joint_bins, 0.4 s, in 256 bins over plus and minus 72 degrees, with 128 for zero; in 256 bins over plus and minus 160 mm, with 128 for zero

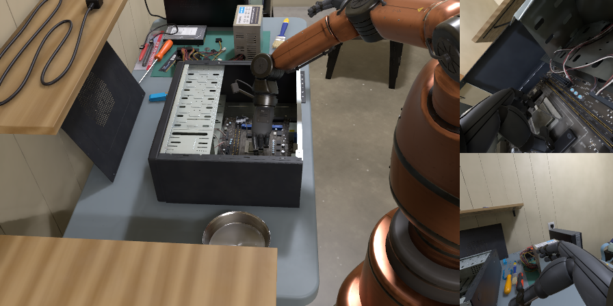R joints 14 70 -10 85 -74 -60 81, 586 -100 212, 6 90 -44, 98 1 17, 81, tips 13 -10 103, 18 89 104, 3 90 105, -11 90 102. L joints -21 113 -75 63 -136 -61 -58, 464 276 20, 5 6 -100, 71 -70 -1, 25, tips 13 -13 91, 13 -66 91, 5 -36 62, -8 -34 55. Torso joints 239. Camera -250 904 907, 58 -44 -69, -64 -77 -5

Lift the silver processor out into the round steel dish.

128 128 128 128 128 128 128 255 128 128 128 128 128 128 128 128 128 128 128 128 129 129 128 126 128 128 129 79 128 128 128 128 128 128 128 128 128 128 128 128 128
